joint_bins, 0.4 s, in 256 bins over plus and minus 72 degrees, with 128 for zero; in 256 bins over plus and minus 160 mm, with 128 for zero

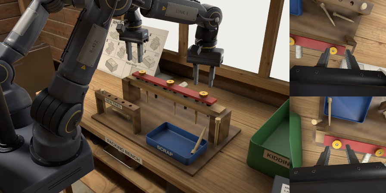R joints -14 34 -44 73 4 73 140, 520 -374 1058, 0 0 -100, -29 96 0, 40. L joints -20 52 33 64 -40 87 -117, 497 -65 1079, 0 0 -100, -16 99 0, 41. Torso joints 541. Base. Camera -239 -841 1492, 62 62 -48, 69 -72 -4

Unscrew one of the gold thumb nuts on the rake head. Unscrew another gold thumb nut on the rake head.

128 130 126 126 130 129 136 93 129 138 132 118 121 130 88 94 128 128 128 128
